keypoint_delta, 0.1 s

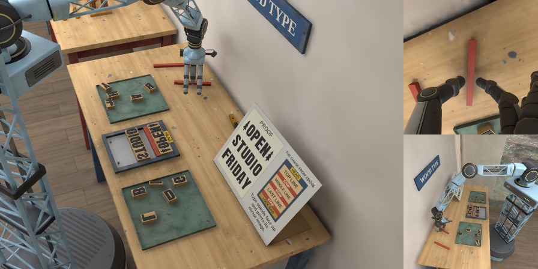R 25 1241 1623, -1 100 -2, -1 -2 -100, 23, tips 0 -24 176, 30 125 157, 0 22 178, -30 125 157. Base. Camera 2139, 4 71 71, 100 -5 0

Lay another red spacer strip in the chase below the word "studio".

R500515500500500505500500496t500499500i500500501m500500500r500500500
